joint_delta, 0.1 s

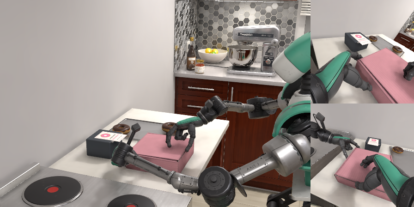R joints 62 42 -60 124 36 -65 84, 494 12 83, 9 54 -84, 99 0 10, 56, tips 14 13 124, 24 84 125, 6 85 125, -10 40 66, -22 39 60. L joints 63 32 -43 62 103 -62 1, 637 110 48, -28 -73 -62, -93 36 -1, 90, tips 15 6 125, 24 -99 125, 6 -99 126, -10 -40 66, -22 -39 59. Torso joints 232. Base. Camera 103 1293 681, 34 -89 -30, -93 -36 0

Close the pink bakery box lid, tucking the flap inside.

R501498502495516495498502t501496500i500500500m500498500r500500500l500500499 L500500500500500500499499t500500500i500501500m500500500r500500500l501501500 B500500500
